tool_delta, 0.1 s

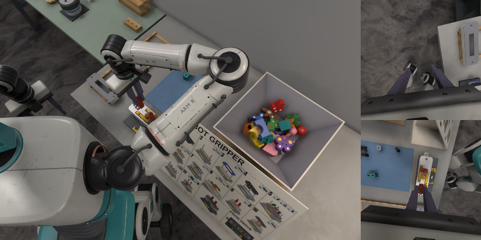R -200 729 428, 1 100 0, -67 0 -74, 16. L -537 781 390, 0 100 0, 73 0 69, 70. Base. Camera 900, -6 90 42, 100 7 0

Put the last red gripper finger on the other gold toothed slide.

R500506512500499501484 L500500500 B500500500
